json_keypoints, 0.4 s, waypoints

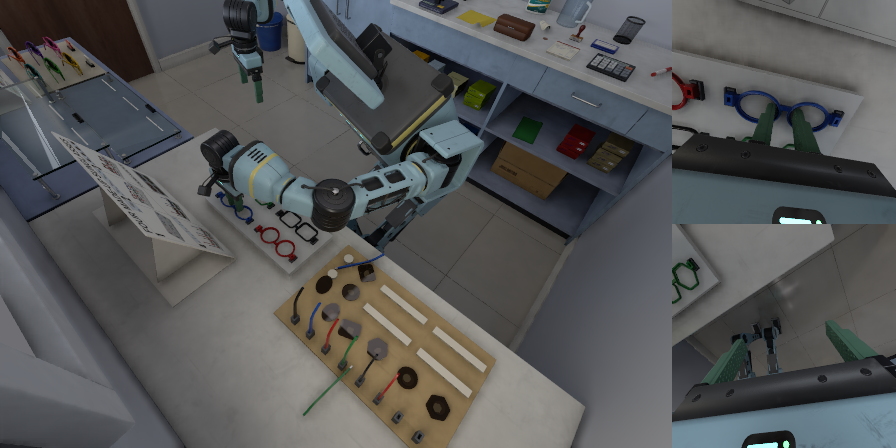R 401 -278 204, 0 0 -100, 0 -100 0, 110. L 587 -9 32, 0 0 -100, 28 -96 0, 25. Base. Camera 702 662 793, -35 -49 -80, -85 52 6
{"right": {"points": [400.9, -278.2, 324.2, 401.0, -213.2, 204.2, 401.0, -343.2, 204.2]}, "left": {"points": [587.0, -9.0, 152.1, 593.6, -30.4, 32.1, 580.9, 12.9, 32.2]}, "base": [0.0, 0.0, 0.000]}

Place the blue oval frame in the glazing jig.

{"right": {"points": [401.3, -278.3, 323.9, 401.3, -213.3, 203.9, 401.3, -343.3, 203.9]}, "left": {"points": [587.1, -9.1, 153.1, 595.5, -37.0, 33.0, 579.0, 19.5, 33.2]}}
